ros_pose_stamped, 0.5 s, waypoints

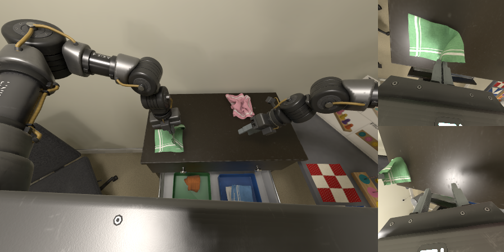R 450 -231 511, 8 49 -87, 23 -86 -46, 50. L 446 91 507, 2 -15 -99, 15 -98 15, 2. Base. Camera 120 2 1051, 54 2 -84, 4 -100 0
right_pose: {position: {x: 0.4503, y: -0.2311, z: 0.5114}, orientation: {x: -0.961, y: -0.105, z: -0.067, w: 0.248}}
right_gripper: {position: 0.0503}
left_pose: {position: {x: 0.4456, y: 0.0915, z: 0.5065}, orientation: {x: 0.994, y: 0.074, z: 0.004, w: 0.074}}
left_gripper: {position: 0.0018}
base: {forward: 0.0000, left: 0.0000, turn_left: 0.000}

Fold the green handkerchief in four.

right_pose: {position: {x: 0.4497, y: -0.2302, z: 0.5123}, orientation: {x: -0.961, y: -0.105, z: -0.067, w: 0.247}}
left_pose: {position: {x: 0.4436, y: 0.1414, z: 0.4765}, orientation: {x: 0.978, y: 0.083, z: 0.015, w: 0.190}}
left_gripper: {position: 0.0002}
base: {forward: -0.0002, left: 0.0000, turn_left: 0.000}
